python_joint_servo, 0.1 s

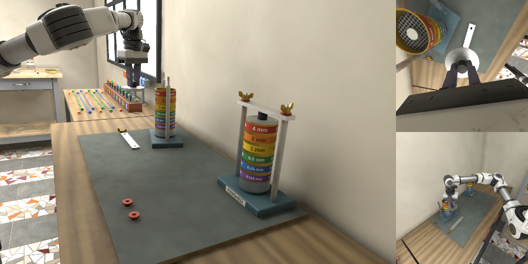R joints 33 110 -80 102 -69 96 -63, 684 176 1105, 0 0 -100, -71 -70 0, 23. Torso joints 674. Base. Camera 698 -916 1264, 21 93 -30, 98 -20 5
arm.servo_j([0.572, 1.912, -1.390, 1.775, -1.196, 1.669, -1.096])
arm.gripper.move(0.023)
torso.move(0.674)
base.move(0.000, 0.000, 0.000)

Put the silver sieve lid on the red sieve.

arm.servo_j([0.491, 1.914, -1.426, 1.555, -1.230, 1.713, -1.235])
arm.gripper.move(0.000)
